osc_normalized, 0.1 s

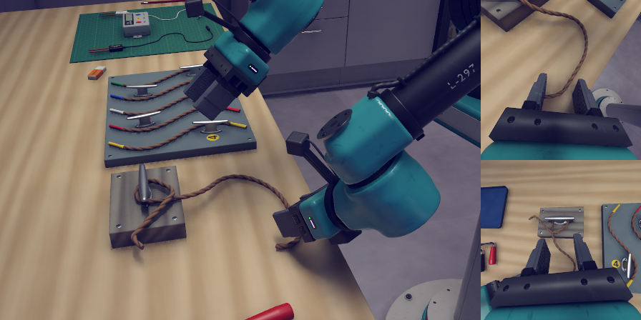R 788 -32 1022, 74 -6 -67, -9 -100 0, 42. L 714 131 889, 21 -76 -62, -96 -27 1, 46. Camera 1045 661 1383, -35 -77 -54, -90 43 -3

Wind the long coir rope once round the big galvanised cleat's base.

[0.000, 0.000, 0.000, 0.000, 0.000, 0.000, 0.10, -0.015, 0.014, 0.091, 0.000, 0.000, 0.000, -0.01]
